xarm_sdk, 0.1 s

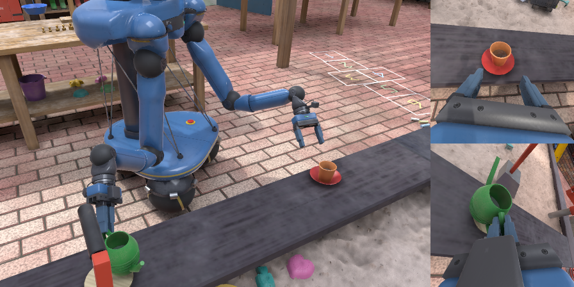R 155 -710 137, 39 -72 -57, -27 -68 68, 13. L 683 -19 111, 43 -63 -64, -83 -56 0, 80. Camera 641 -1262 849, -24 81 -53, 96 29 1
right.set_servo_cartesian([154.6, -710.0, 137.4, 130.2, -27.9, 7.1])
right.set_gripper_position(120)
left.set_servo_cartesian([683.4, -18.8, 110.7, -179.9, -50.0, -56.1])
left.set_gripper_position(724)

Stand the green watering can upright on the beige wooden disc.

right.set_servo_cartesian([132.0, -734.5, 131.1, 130.2, -27.9, 2.6])
right.set_gripper_position(0)
